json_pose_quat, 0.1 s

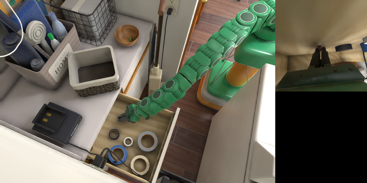R 683 803 20, 69 40 -61, -50 86 -1, 9. Camera 424 1092 1104, 19 -41 -89, -92 -38 -3
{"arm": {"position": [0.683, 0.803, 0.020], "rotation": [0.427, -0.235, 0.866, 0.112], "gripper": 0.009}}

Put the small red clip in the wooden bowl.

{"arm": {"position": [0.683, 0.803, 0.033], "gripper": 0.007}}
